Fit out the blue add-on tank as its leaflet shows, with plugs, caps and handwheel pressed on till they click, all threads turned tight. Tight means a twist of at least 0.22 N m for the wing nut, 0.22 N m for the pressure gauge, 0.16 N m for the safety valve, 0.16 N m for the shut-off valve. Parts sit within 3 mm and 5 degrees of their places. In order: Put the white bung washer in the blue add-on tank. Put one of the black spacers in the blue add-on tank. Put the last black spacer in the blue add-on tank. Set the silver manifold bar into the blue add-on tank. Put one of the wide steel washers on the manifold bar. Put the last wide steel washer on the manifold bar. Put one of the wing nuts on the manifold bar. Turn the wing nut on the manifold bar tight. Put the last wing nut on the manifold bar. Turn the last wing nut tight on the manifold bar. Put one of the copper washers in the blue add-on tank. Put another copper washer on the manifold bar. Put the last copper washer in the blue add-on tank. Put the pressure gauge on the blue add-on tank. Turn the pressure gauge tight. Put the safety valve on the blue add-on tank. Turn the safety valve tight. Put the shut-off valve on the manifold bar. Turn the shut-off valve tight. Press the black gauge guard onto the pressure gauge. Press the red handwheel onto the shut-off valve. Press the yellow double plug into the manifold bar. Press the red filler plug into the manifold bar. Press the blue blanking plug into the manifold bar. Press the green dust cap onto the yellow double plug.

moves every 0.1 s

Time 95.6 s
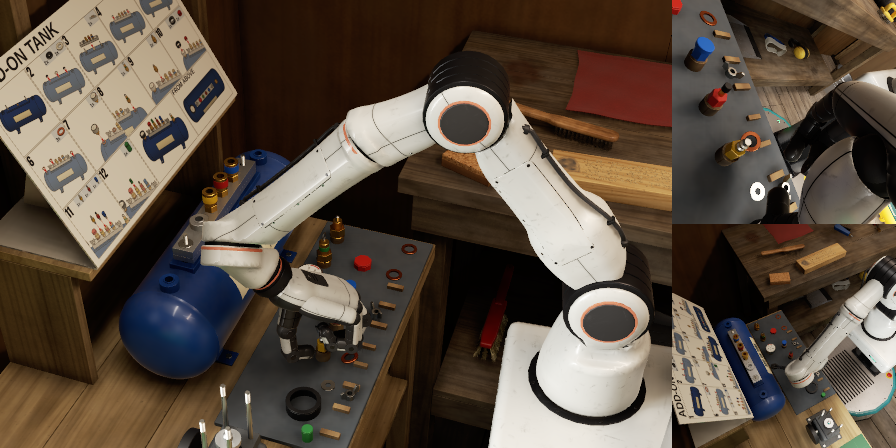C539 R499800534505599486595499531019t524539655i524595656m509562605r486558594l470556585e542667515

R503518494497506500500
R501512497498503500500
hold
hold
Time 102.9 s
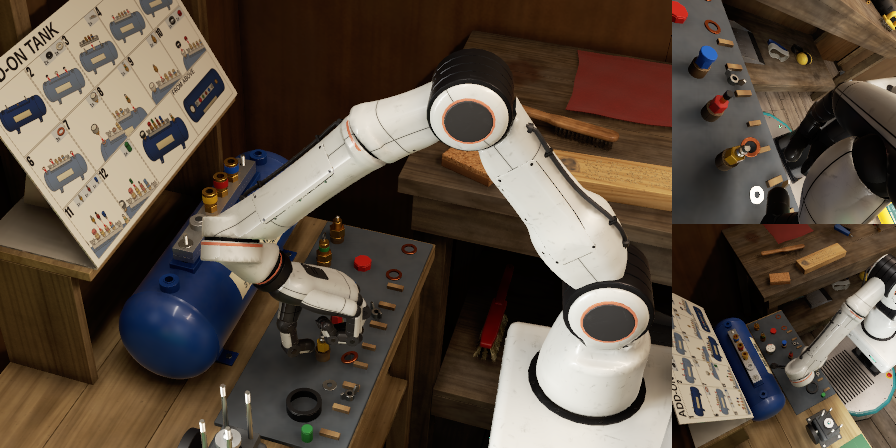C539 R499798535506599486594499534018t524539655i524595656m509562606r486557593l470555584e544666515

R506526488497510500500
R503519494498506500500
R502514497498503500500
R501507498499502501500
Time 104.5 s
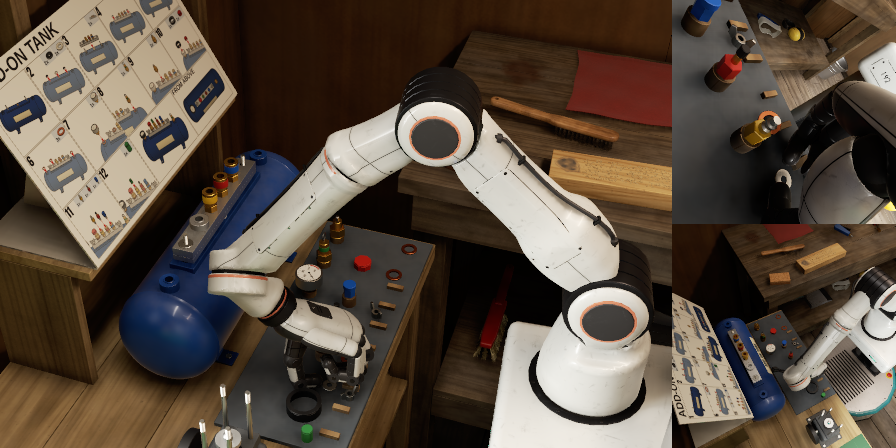C539 R501815533505598483597499525010t524544655i525589656m509561605r486557593l470555584e535674517

Rt500502500i500496501
Rt500503500
Rt500504500i500496501
Rt500504500i500496501
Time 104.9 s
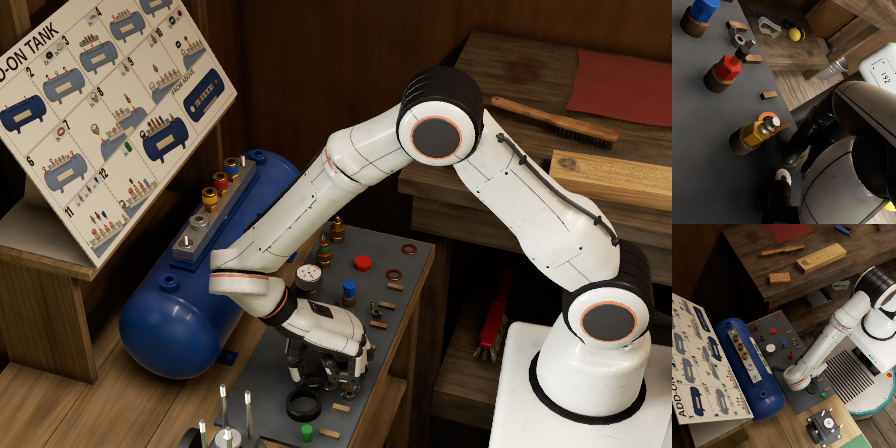C539 R501815533505599484597499525006t524547655i525587656m509561605r486557593l470555584e535674517

Rt500503500
Rt500503500i501495501
Rt500503500i501495500
Rt500503500
R499502498t500500499i500498499
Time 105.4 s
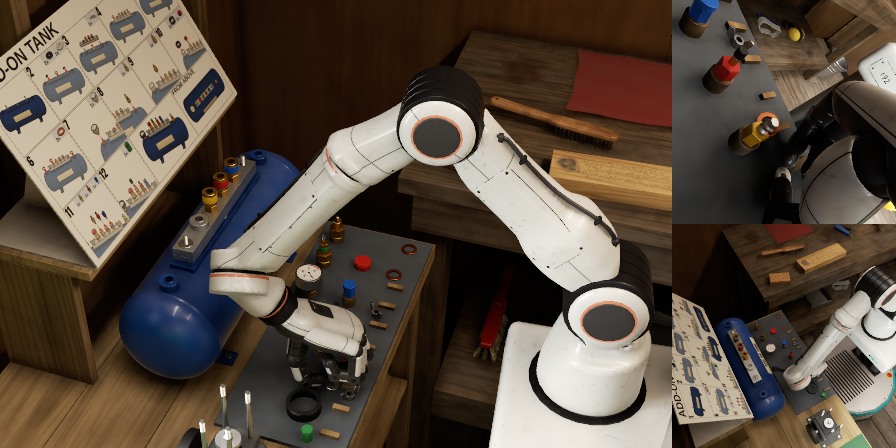C539 R501814533505599484597499525003t524550655i526586657m509561605r486557593l470555584e535674517

R499499498t500502498i500496498m500500496r500500497l501501497
R499494498m500499495r500500496l501501496
R500489499500499500500r500500496
R500485500500498500500t500501500i500498500m500500495r500500496l501501496
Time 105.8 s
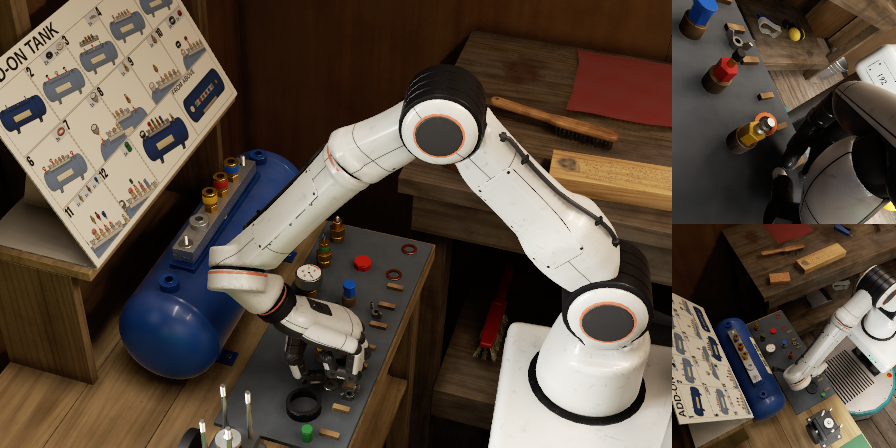C539 R500812533505599483597500526000t524552653i526583655m509561601r486557590l470556581e537672517

R499481501500496500500t500500501i500500501m500501505r500500504l500499504
R498476504501494500500t500503501i500497502
R496470510501490500500i500497501
R492464518502485500500t500504500i500496500
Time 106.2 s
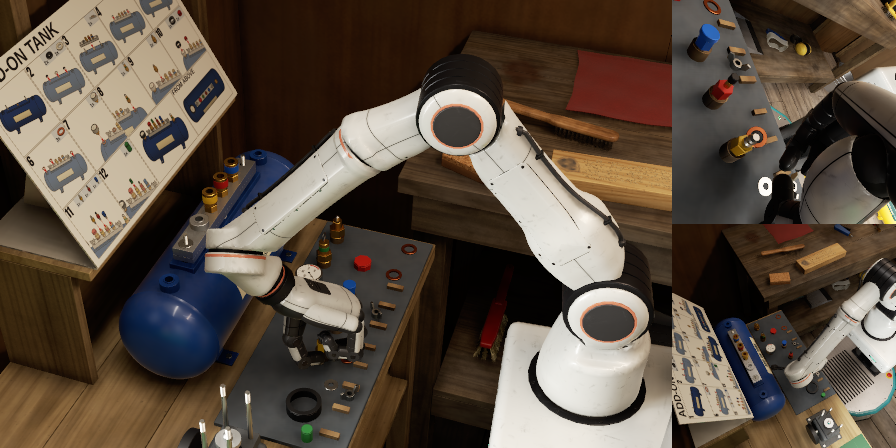C539 R499802535506599484594500535000t525554654i526580657m509561605r486557593l470555585e542667515

R487460527502480501500t500504500i501495500
R484460533503477501500i501495500
R483461538503474501500t500503500i501495500
R482465540503472501500t500500499i500498499m500500499l500500499
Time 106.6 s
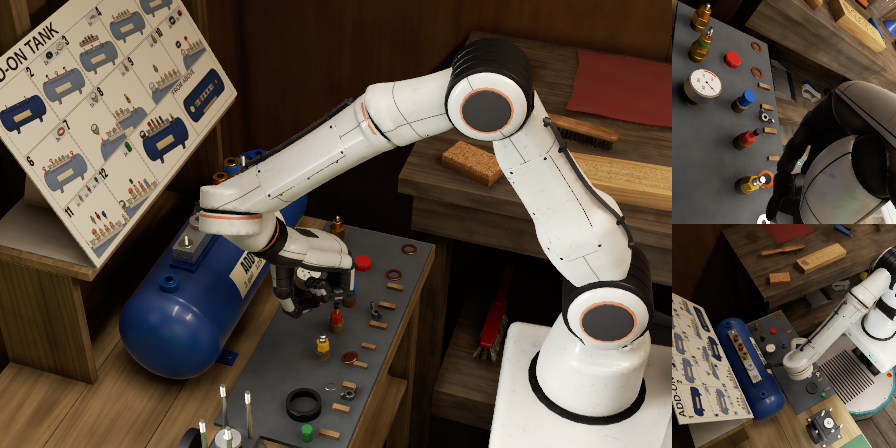C539 R493784550508599489576501565000t525557655i527576657m509562606r486557594l470555585e551662515

R482468542504471502500t500503498i500496497m500500496r500500497l500501497
R481470543504470503500t500502499i500497498m500499495r500500496l501500496
R481471543503469503500i500498499m500500495r500500496l501501496
R482474543503470503500m500500496r500500496l501501497
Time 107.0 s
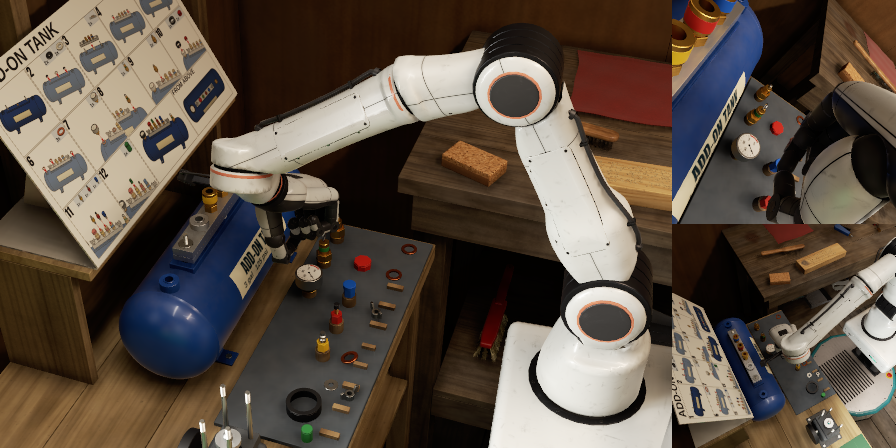C539 R484771569509599495540501592000t524557654i526575656m509561601r486557590l470556581e559657516

R481474546503470504500m500501497r500501497l500501497
R481476546502471504500m500501498r499501497
R480478547501472504500
R480478549501473505500
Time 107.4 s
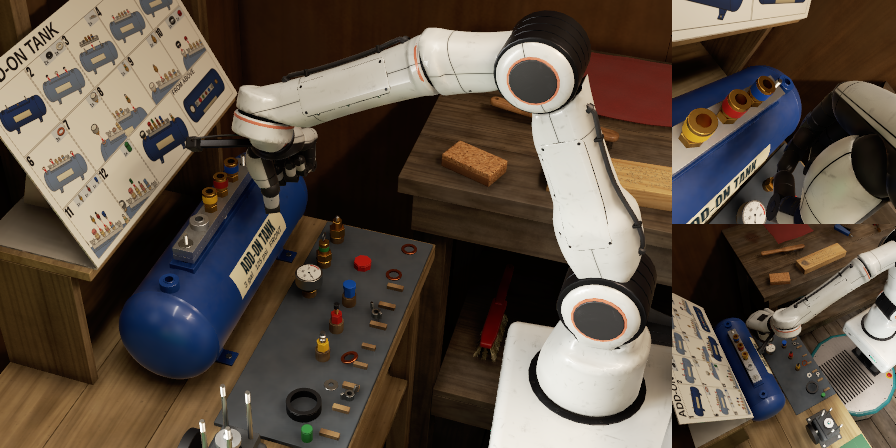C539 R475761590506600498496502600000t524557654i526575656m509563598r486558586l469557578e566655519

R480479550502475505500
R481482547501479504500i500499499m500500499
R483487541501484503500
R487493533501489503500
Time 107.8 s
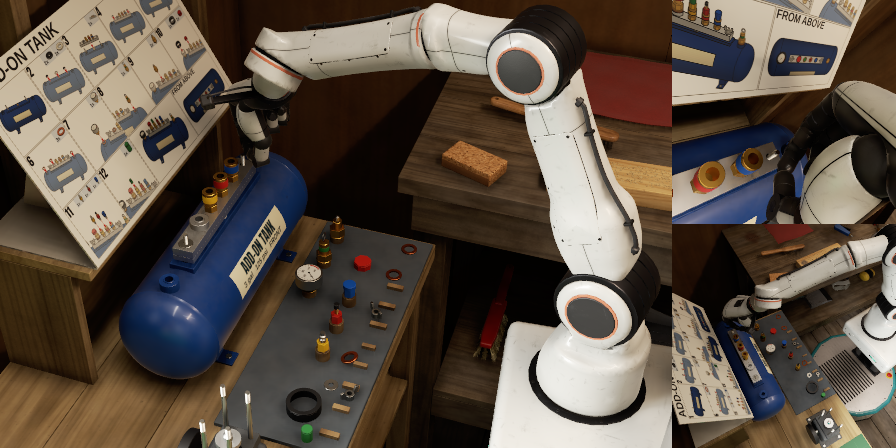C539 R466754610503600499464502593000t524557654i526575656m510563597r486558586l469557578e564657527

R491498525501493503500
R494501516501495503500
R497502507
Rt500501499
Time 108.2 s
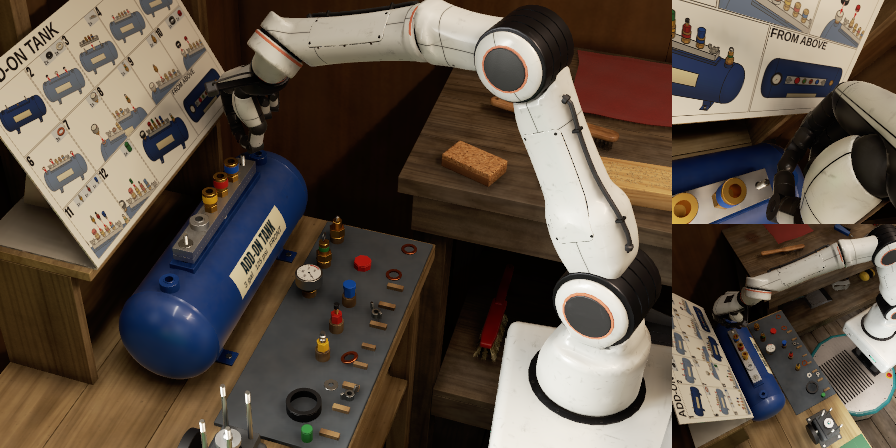C539 R463754618501600499456501590000t524558654i526576656m510563597r486558586l469557578e562659531

hold
hold
R505496491501503500500
R509493481501506500500
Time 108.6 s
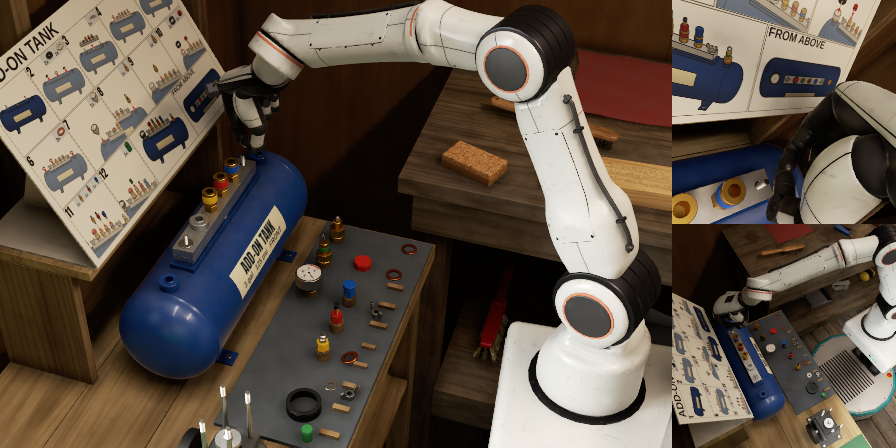C539 R464754617500600500458500591000t524557654i526575656m510563597r486558586l469557578e563659530

R514497466501511499500
R519506454500516498500
R521513449500521497500
R523517446500526497500
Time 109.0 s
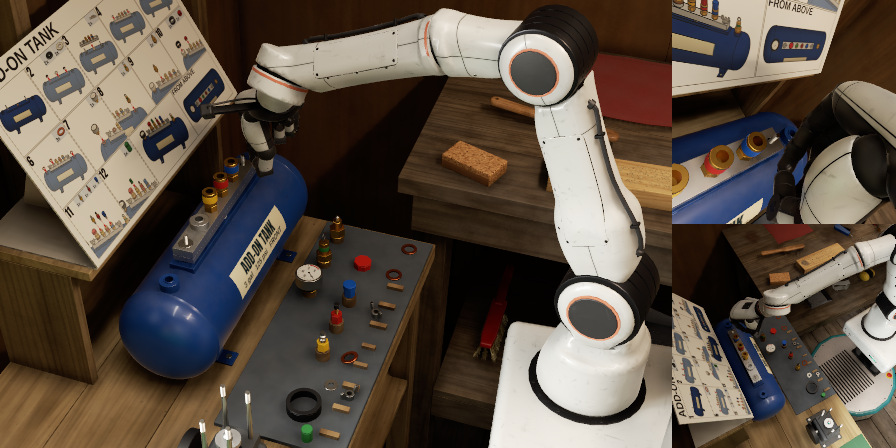C539 R471756600501600501480500598000t524557654i526575656m510563597r486558586l469557578e568655521

R523519446500528496500t500496500i499504500m500499502r500500502l501500501
R522520448499529495500t500487503i499513501m499500503r500500503l501498504
R522522449498531495500t500482502i498518500m499502505r500501505l501498504
R521523452498531495500t500485502i498515500m499502505r500501504l501498504
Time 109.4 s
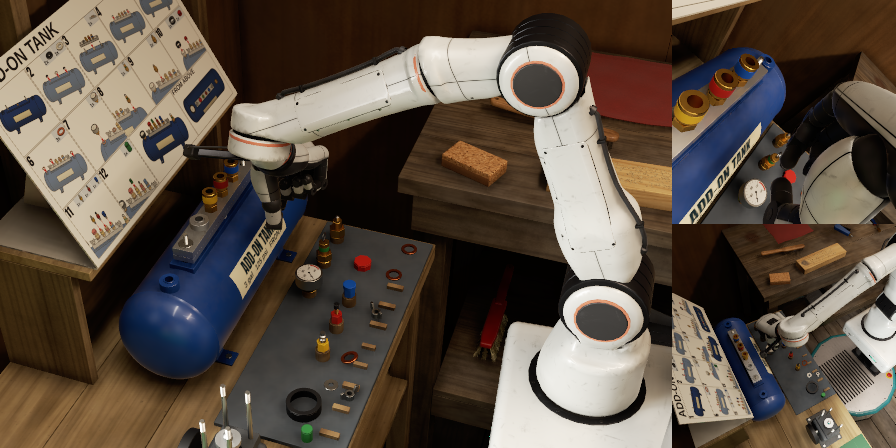C539 R481764577505600499525499597008t524546656i525587657m509563600r486558589l470555581e564655516

R521525453497531495500t500492500m500500503r500500503l500500503
R520526453496531496500t500498499m500499502r500499502
R521529452496531496500m500499502r500499502
R520531454496530496500m500499502
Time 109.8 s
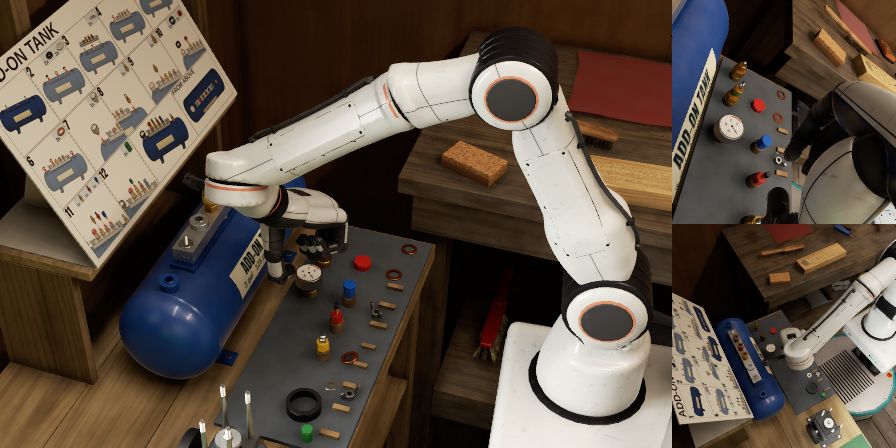C539 R490776557507600494566500575019t524538655i524595657m509563604r486558593l469555584e555659514

R520535456496529497500
R520538457496528497500
R517538464496523498500
R515539470496520499500
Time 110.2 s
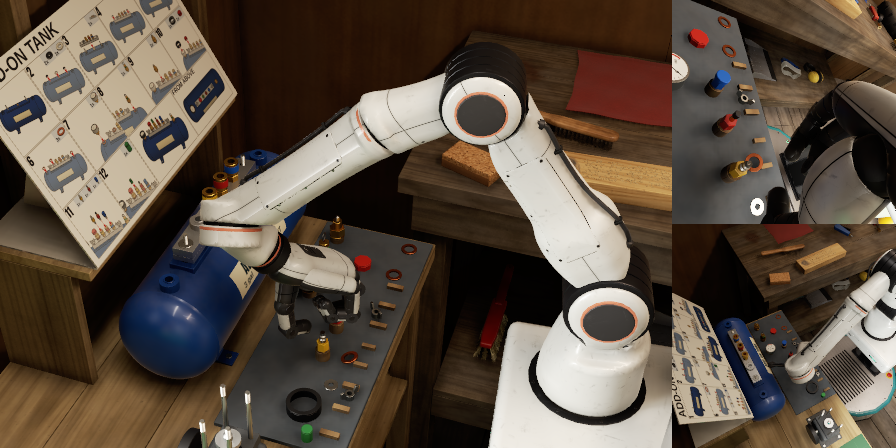C539 R498792539507599488591499542019t524539655i524595657m509562605r486557594l469555584e547664514

R510533480496514500500
R506526488497509500500
R503520493498506500500
R502513496498504500500
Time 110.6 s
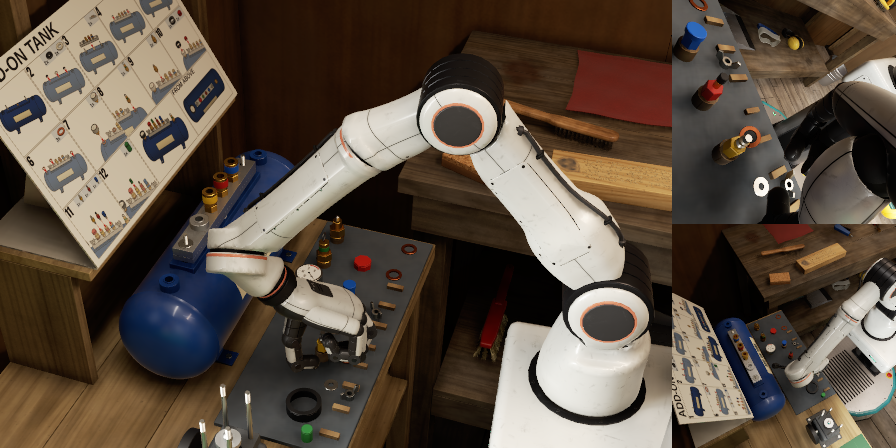C539 R501804533505599484596499527019t524539655i524595657m509562605r486557594l469555584e541669516

R501506498
R501502499
hold
hold
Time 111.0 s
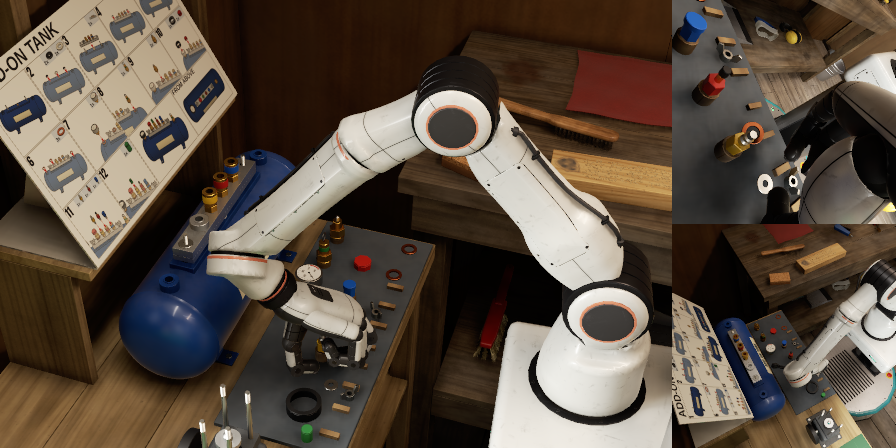C539 R501806533505598483597500526019t524539655i524595657m509562605r486557594l469555584e540669517

R501508498
R501515498
R501516499
R501512499t500502500i500498500
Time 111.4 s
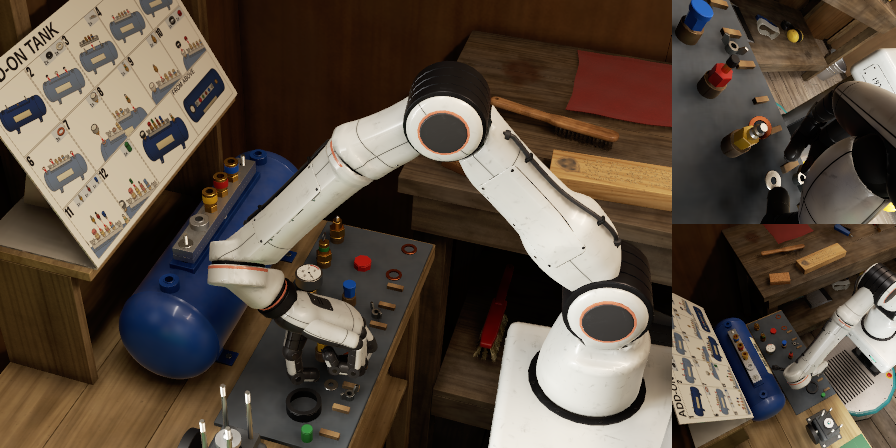C539 R501811533505598483597499526019t524539655i524595657m509562605r486557594l469555584e537672517

R501511499t500505500i500496500
R500510499
R500506499i500496501
Ri500496500
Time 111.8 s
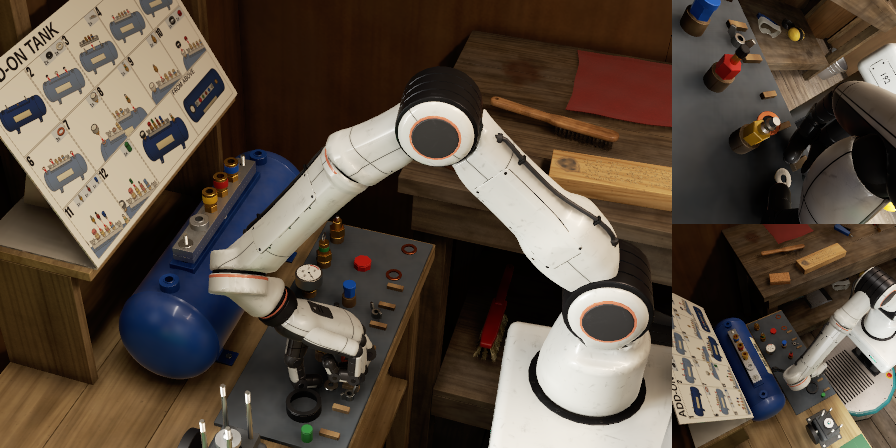C539 R501815533505598483597499525013t524543655i524592656m509562605r486557594l469555584e535674517

Rt500501500
Rt500502500i500496501
Rt500503500i500496501
Rt500504500i500495501
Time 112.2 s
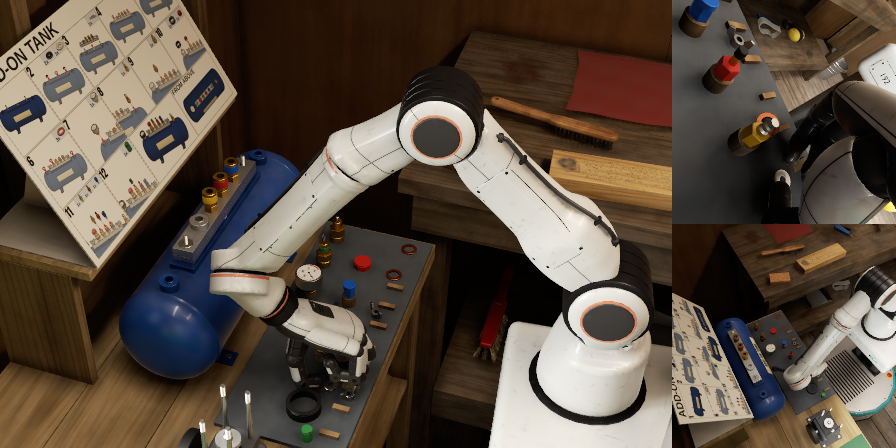C539 R501815533505598483597499525009t524546655i525590656m509562605r486557594l469555584e535674517

hold
Rt500503500i501495500
Ri501495500
Rt500502500
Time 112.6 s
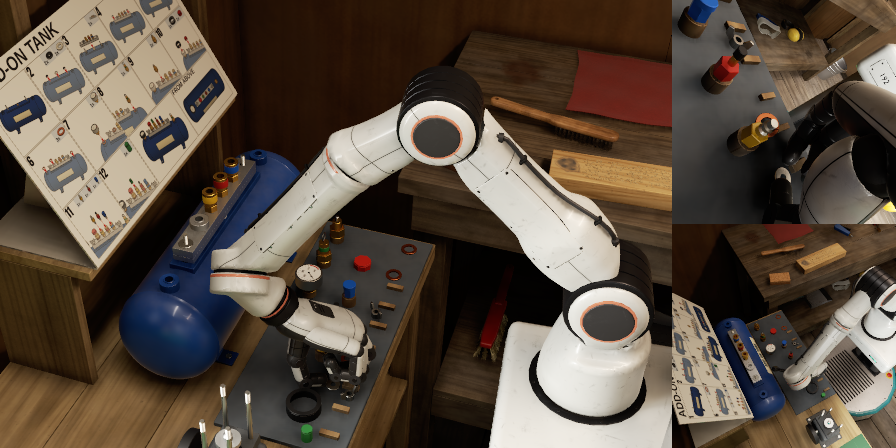C539 R502814533505598483597499525006t524549655i525589657m509562605r486557594l469555584e536674517

Rt500503500i500495500
R498503498i500495500
Rt500498500
hold
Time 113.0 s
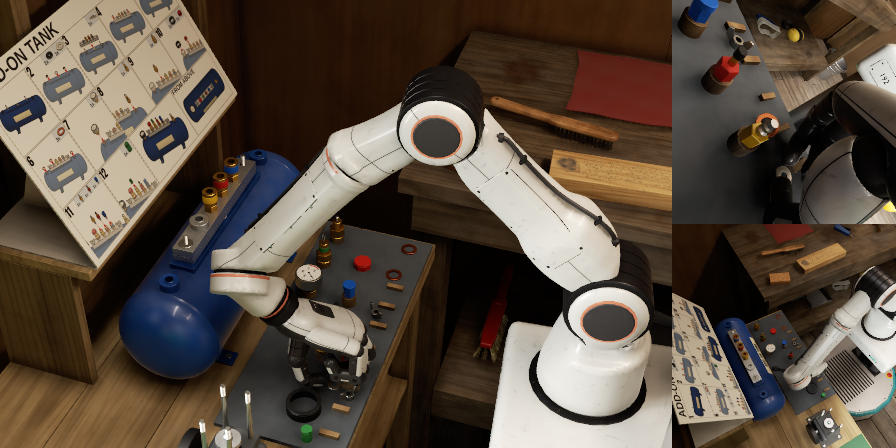C539 R502814533505598483597499525005t524550655i525589657m509562605r486557594l469555584e535674517

Rt500500499i500498499
Rt501504498i501496498m500500496r500500496l501501497
Rm500500495l501501496
Rr500500496
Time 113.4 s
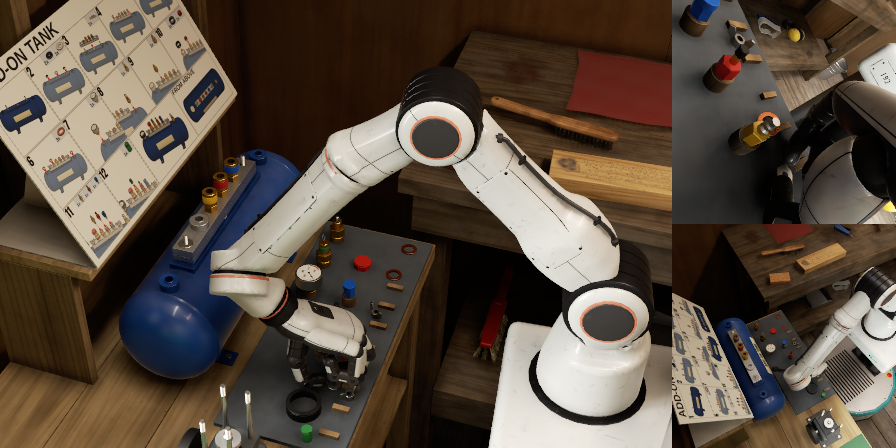C539 R501815533505598483597499525003t525551654i525589655m509562601r486557590l470556581e535674517

Rm500500496r500500496l501501496
R499500498m500500496r500500496
R499496498m500500496r500501496l500501497
R500491498m500500496r500501496l500501497
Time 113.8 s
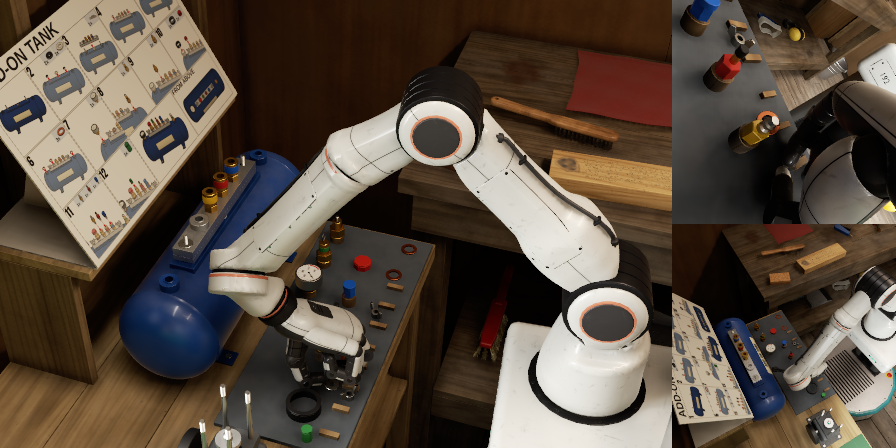C539 R501814532505598483597500526000t525552653i526585655m509562596r486558585l470557577e536673517

R501487500i500499500m500500496l500501497
R500485501501498500500t500501500m500501497r500501497l500501497
R499482502501496500500t499500502i499499502m500500512r500499510l501498509
R497476505501493500500t499502502i500498502
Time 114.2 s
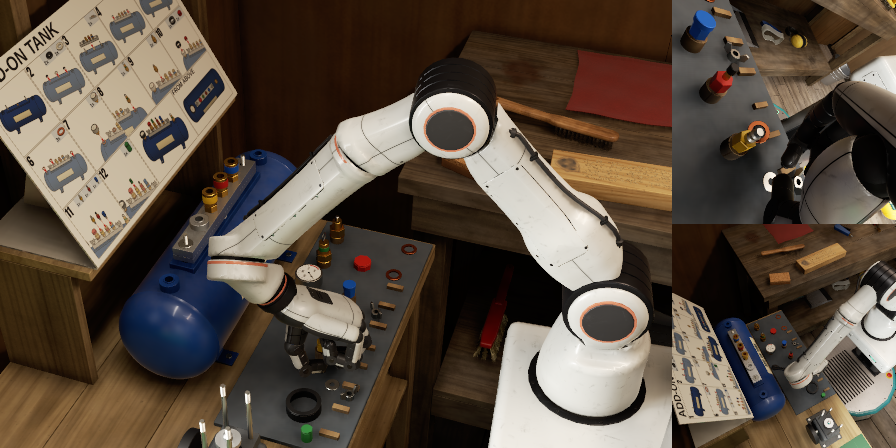C539 R500806534505599484595500530000t525553654i525585656m509561600r486557588l470556580e539670516

R495470510501490500500t499503501i500497501
R496479508501492500500t500504500i501495500
Rt500504500i500495500
Rt500504500i500495500
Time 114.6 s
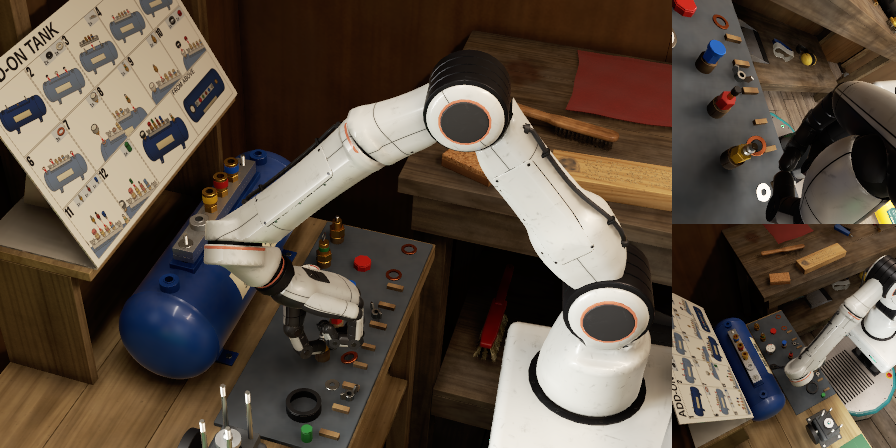C539 R499800536506599485592500538000t524558655i526580657m509562605r486557594l470556584e543667515

Ri500495500
Ri501495500
Rt500501499i500498499m500500499
Rt501503498i501497498m500500496r500500496l500500497
Rm500499495l500500496
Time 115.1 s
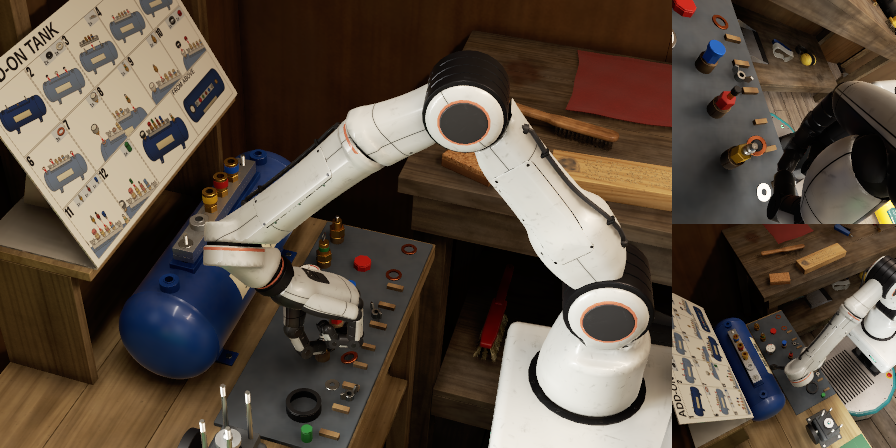C539 R499800536506599485592500538000t524559655i526577657m509562604r486557593l470556584e543667515

Rt500503499m500500495r500500496
Rm500500496r499501497l500501497
Rm500501497r499501497
Rl500501498
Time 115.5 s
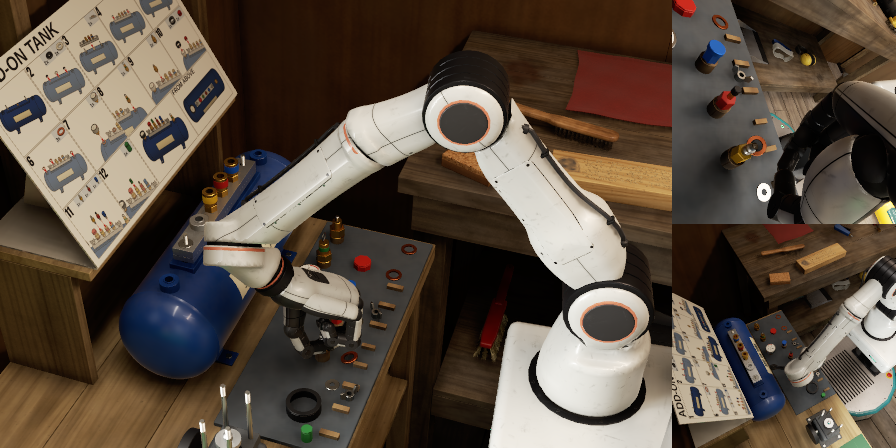C539 R499800536506599485592500538000t524559655i527577657m509562598r486558588l470557579e543667515

R503503495500502500500t500498499i499501499m499500500r500501500l501500500
R506508491499505500500t500488502i499510500m500500503r500500503l500500502
R507513490499506500500t500481502i498516500m500498506
R506516493499506500500t500482500i498516500r500500503l500500502
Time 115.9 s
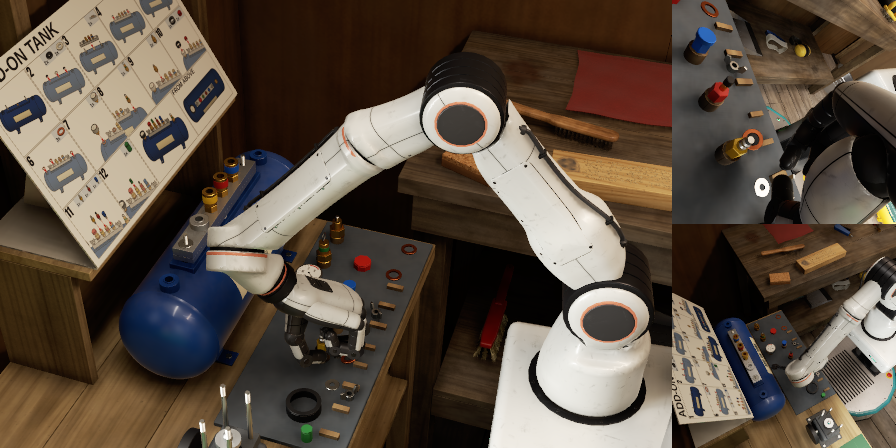C539 R501803534506599484595500532004t524549656i526586657m509562601r486558589l469557581e542668515

R503511496m500500503r500500503l500500502
R501503498t500496499i500503500m500501502r500500503l500500502
R501499499500501501500
R501499499i500499500r500499502l501499501
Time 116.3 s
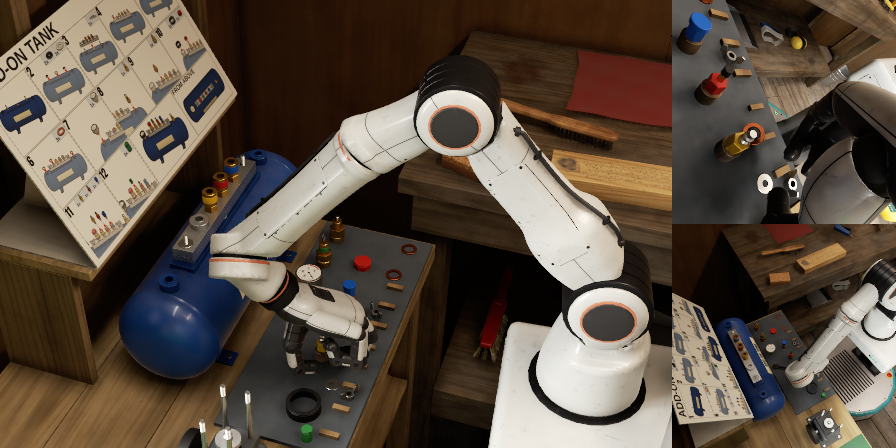C539 R501806533505598483596500529019t524538655i525595656m509562605r486558593l469557583e541669516

R500500499500500500500l501499501
hold
Rl501499501
R501506498
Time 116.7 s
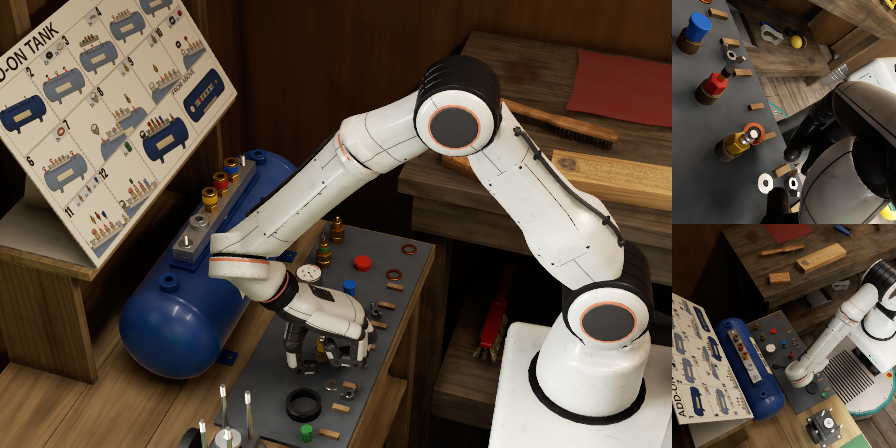C539 R501806533505598483596500529018t524538655i524594656m509562605r486557594l470556584e541669516

R502513498
R502516498
R501513499t500502500i500498500
R500511499t500505500i500495500
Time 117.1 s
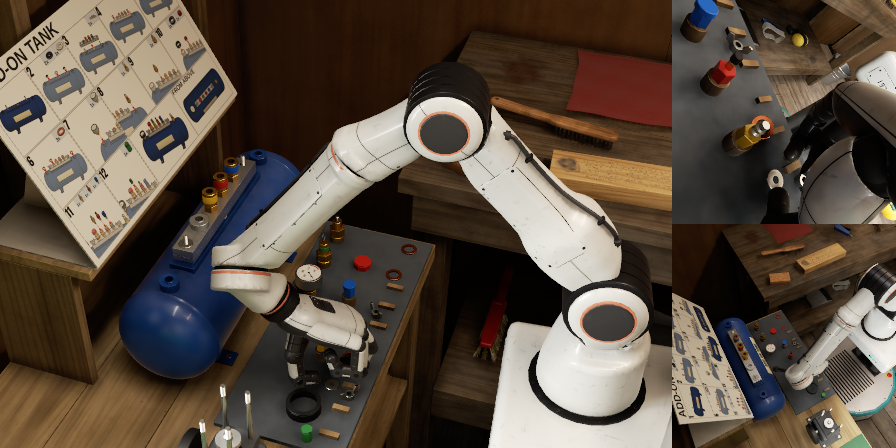C539 R502812532505598483596500529018t524539655i524594656m509562605r486557594l470555584e537672516

R500510499
R501507499t500504500i500495501
Ri501495500
hold
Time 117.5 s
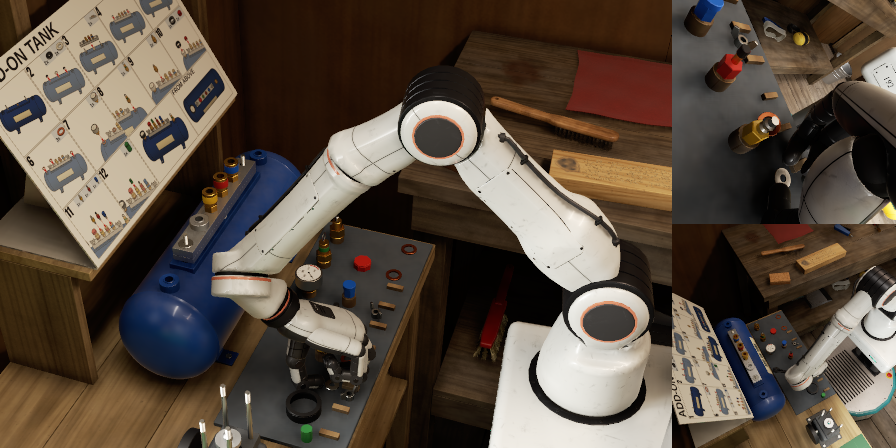C539 R502815533505598483596500529010t524543655i525588656m509562605r486557594l470555584e536673517

Rt500503500i500496501
Rt500503500i500496501
Rt500504500
Rt500499500i500495501
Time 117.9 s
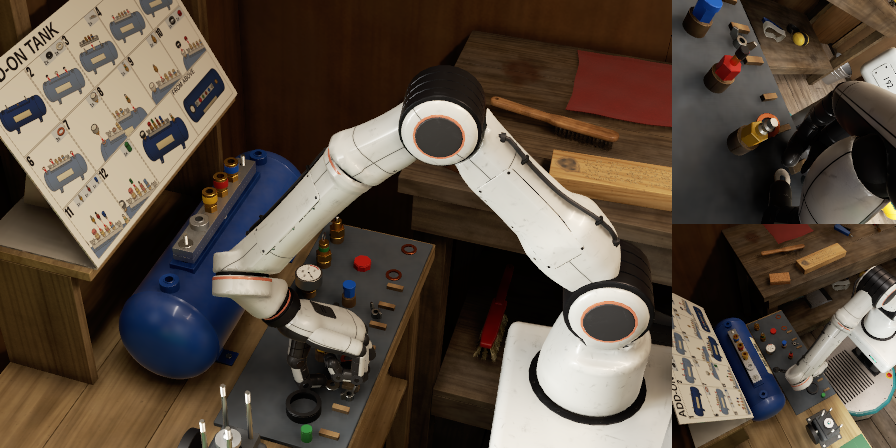C539 R502815533505599484596500529006t524547655i525587656m509562605r486557594l470555584e536673517

hold
Ri501495500
Ri501495500
hold
R498502498
R498499498i500495500
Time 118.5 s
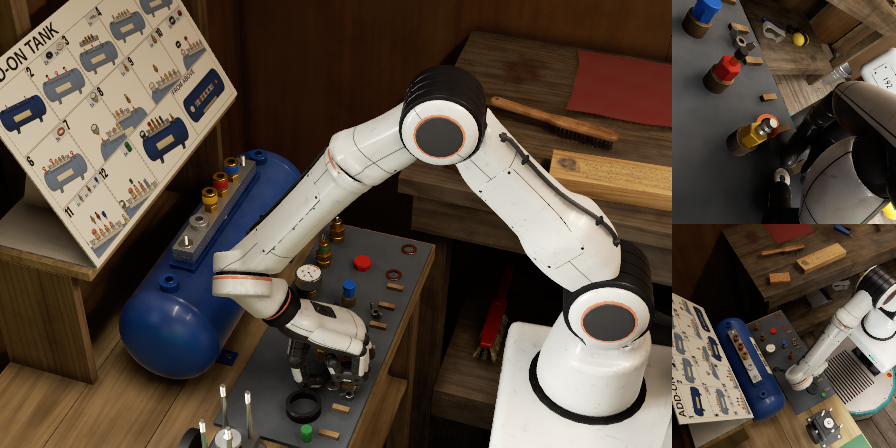C539 R502814533505599484596500529007t524545655i526584657m509562605r486557594l470555584e536673517

R498495498i500495500
R500490499500499500500i500495500
R501485500500498500500i501495500
R500481502500497500500i501495500
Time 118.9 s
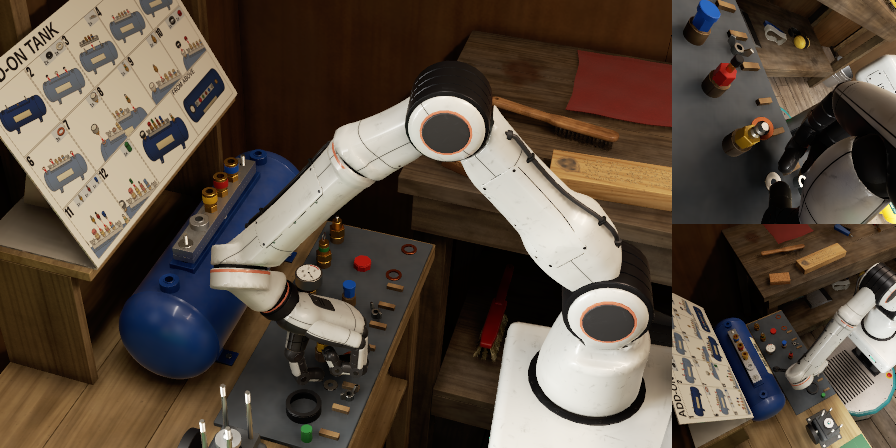C539 R501809533505598483595500531004t524545655i526578657m509561605r486557594l470555584e538671516

R498478504501495500500t500502499i500499499
R495471510501490501500t500505498i500497498m500500499r500501498l500500499
R492464516501486501500t500504500i500497500m500500501r500501500l500500501
R488459525502482501500t500506501l500500501
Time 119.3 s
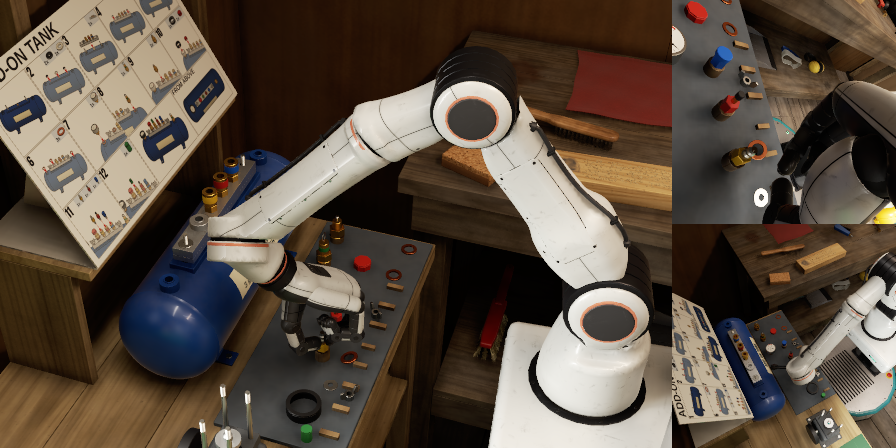C539 R498795539506599485588501547000t524549654i526575657m509561605r486557594l470555585e545665515

R485460532503478500500t500505501r500500501l500500501
R483462537503475501500t500505500
R481465539503473502500t500505500
R480467541504471502500t500505500
